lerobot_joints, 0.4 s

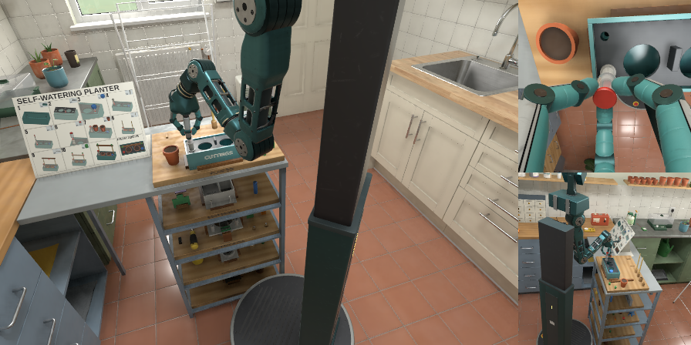R joints 24 5 125 21 -88 154, 438 -109 160, 11 -2 -99, -98 -16 -11, 17, tips 0 -16 151, 15 9 151, -15 9 151. Torso joints 842. Base. Camera -187 588 661, 36 -71 -61, -90 -43 -4
{"j1.pos": 23.5, "j2.pos": 5.2, "j3.pos": 124.9, "j4.pos": 21.4, "j5.pos": -88.4, "j6.pos": 154.0, "grip.pos": 12, "thumb_x.pos": 0.0, "thumb_y.pos": -16.0, "thumb_z.pos": 151.0, "index_x.pos": 14.9, "index_y.pos": 8.6, "index_z.pos": 151.2, "middle_x.pos": -15.0, "middle_y.pos": 8.6, "middle_z.pos": 151.0, "t1.pos": 841.7, "forward.pos": 0.0, "left.pos": 0.0, "turn_left.pos": 0.0}

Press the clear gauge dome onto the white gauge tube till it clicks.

{"j1.pos": 23.5, "j2.pos": 5.4, "j3.pos": 125.1, "j4.pos": 21.4, "j5.pos": -89.0, "j6.pos": 154.3, "grip.pos": 1, "thumb_x.pos": 0.0, "thumb_y.pos": 2.9, "thumb_z.pos": 140.5, "index_x.pos": -11.1, "index_y.pos": -5.1, "index_z.pos": 133.5, "middle_x.pos": 11.1, "middle_y.pos": -5.6, "middle_z.pos": 133.5, "t1.pos": 841.7, "forward.pos": -0.2, "left.pos": 0.0, "turn_left.pos": 0.0}
